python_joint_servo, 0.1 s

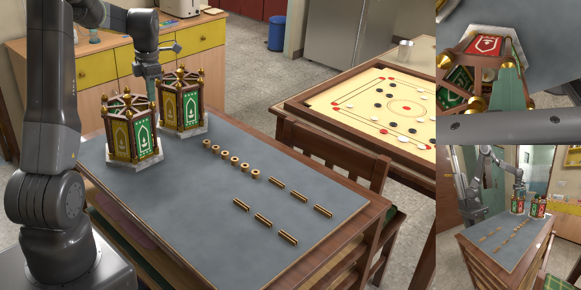R joints -38 34 79 0 67 57, 502 267 238, 0 0 -100, -32 -95 0, 0. Torso joints 505. Base. Camera -136 -717 830, 57 61 -55, 74 -68 0
arm.servo_j([-0.671, 0.592, 1.384, -0.002, 1.161, 0.999])
arm.gripper.move(0.000)
torso.move(0.505)
base.move(0.000, 0.000, 0.000)

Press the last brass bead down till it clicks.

arm.servo_j([-0.670, 0.595, 1.387, -0.002, 1.155, 0.999])
